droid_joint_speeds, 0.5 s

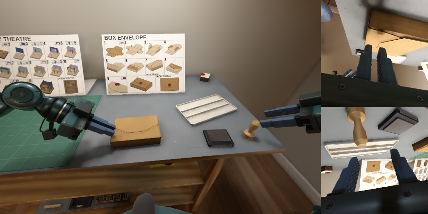R joints 124 112 -105 128 109 -67 -22, 357 -356 113, 55 48 -68, -65 76 2, 52. L joints 98 65 -99 118 127 -49 -50, 398 118 72, 2 -76 -66, 100 2 1, 10. Torso joints 252. Base. Head -6 38. Camera 115 -9 372, 78 -8 -62, -10 -99 0

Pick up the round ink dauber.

[0.05, 0.17, -0.09, -0.22, 0.18, -0.11, -0.53, 0.53, -0.01, 0.00, 0.00, 0.01, 0.00, 0.02, 0.00, 0.91, 0.001, 0.000, 0.000, 0.000, 0.00, 0.00]
